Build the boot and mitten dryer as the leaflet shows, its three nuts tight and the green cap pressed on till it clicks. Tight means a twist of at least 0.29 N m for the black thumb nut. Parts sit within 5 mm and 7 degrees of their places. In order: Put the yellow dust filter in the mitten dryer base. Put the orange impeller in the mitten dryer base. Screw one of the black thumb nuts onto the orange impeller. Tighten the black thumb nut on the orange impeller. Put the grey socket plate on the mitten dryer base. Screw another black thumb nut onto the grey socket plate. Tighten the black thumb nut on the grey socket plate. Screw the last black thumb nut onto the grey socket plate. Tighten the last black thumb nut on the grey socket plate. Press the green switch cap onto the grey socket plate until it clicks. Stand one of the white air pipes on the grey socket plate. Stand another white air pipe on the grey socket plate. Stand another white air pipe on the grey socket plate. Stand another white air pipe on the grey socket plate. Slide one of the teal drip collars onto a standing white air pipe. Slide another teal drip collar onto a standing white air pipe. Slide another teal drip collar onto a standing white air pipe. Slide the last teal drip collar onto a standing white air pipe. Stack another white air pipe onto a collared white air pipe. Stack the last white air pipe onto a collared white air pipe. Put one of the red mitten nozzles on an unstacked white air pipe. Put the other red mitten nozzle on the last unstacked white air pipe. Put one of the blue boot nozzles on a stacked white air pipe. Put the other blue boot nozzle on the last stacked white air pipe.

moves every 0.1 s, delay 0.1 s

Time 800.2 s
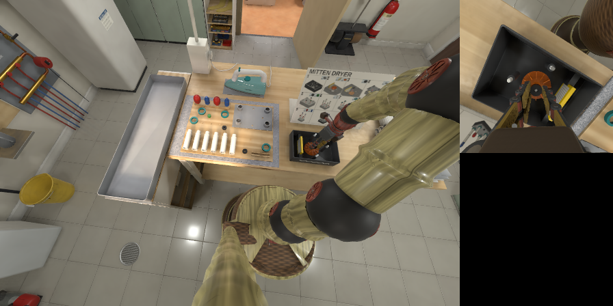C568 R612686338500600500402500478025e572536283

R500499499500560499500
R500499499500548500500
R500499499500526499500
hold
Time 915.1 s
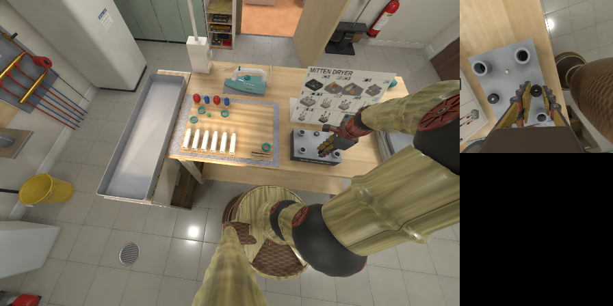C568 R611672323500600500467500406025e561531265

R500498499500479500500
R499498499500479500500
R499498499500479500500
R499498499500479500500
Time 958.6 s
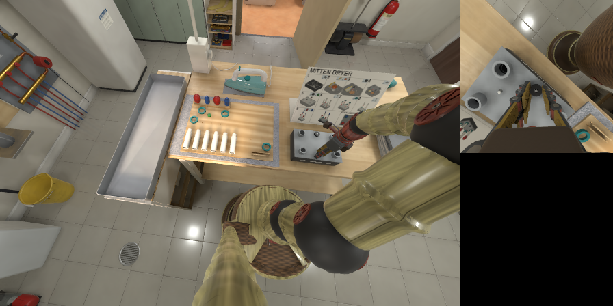C568 R611678323500600500420500440025e564533269

hold
hold
hold
R501503499500516500500
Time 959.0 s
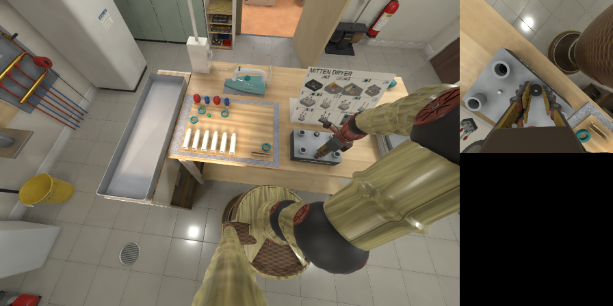C568 R611678323500600500420500440025e564533269

R501503499500530500500
R501503499500526500500
hold
hold
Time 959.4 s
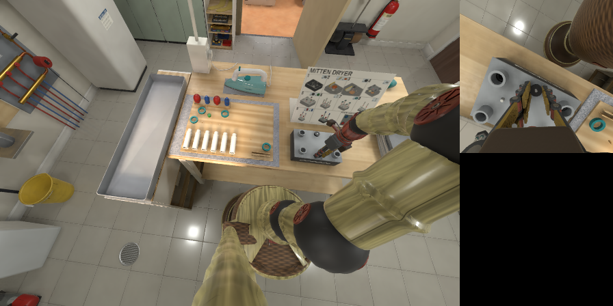C568 R611678323500600500407500464025e564533269

hold
R500503499500517499500
R500503499500531499500
R500503499501527499500
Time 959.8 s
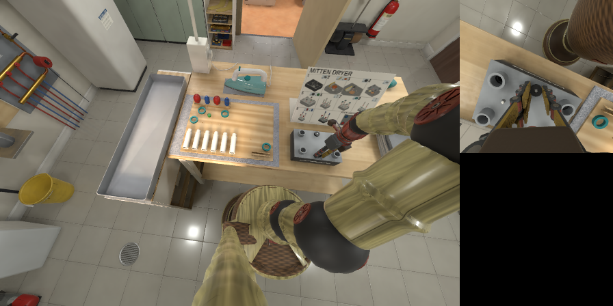C568 R611678323500600500404500472025e564533269

hold
R501503499500503500500
hold
hold
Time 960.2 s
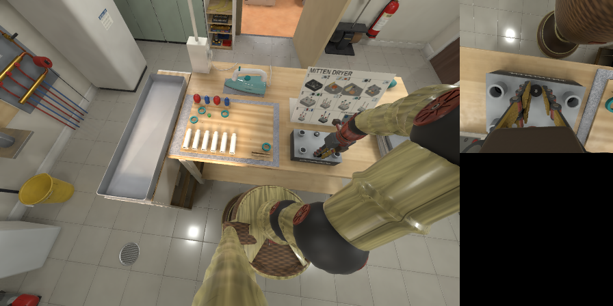C568 R611678323501600500400501495025e564533269

R501502499500517500500
R501502499500531500500
R501502499501527500500
hold
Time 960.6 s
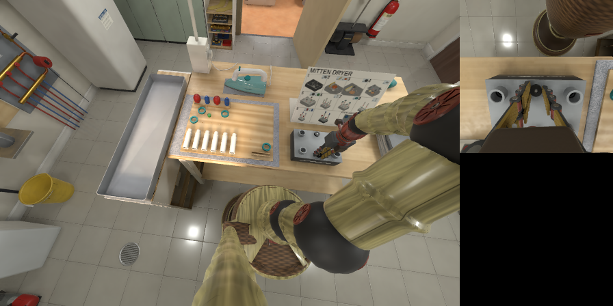C568 R611679323500600500402500520025e564533269

hold
R500502498500502500500
hold
hold
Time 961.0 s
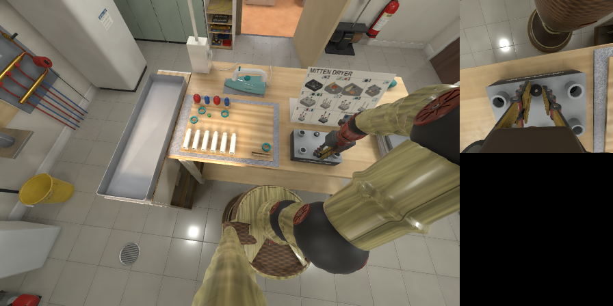C568 R611679323500600500403500525025e564533268

R500501498
R500500498500500500516
hold
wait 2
R499500498500500500500
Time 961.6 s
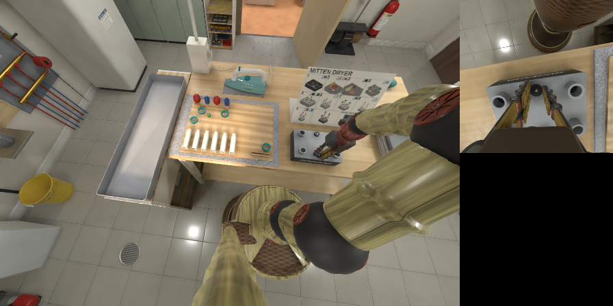C568 R611679323500600500403500525030e564533268

hold
R499500499
hold
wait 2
R500499499500500500490
